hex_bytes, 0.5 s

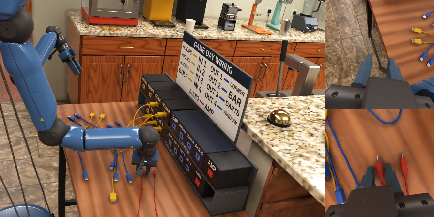R 38 844 1136, -1 92 39, 100 0 2, 25. L -345 706 1733, 59 81 -8, -10 -2 -99, 34. Base. Camera 1662, 6 44 89, 99 -14 0

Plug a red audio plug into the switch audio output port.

7FE7F5800800800800FFF800800800800800800A3D800800800
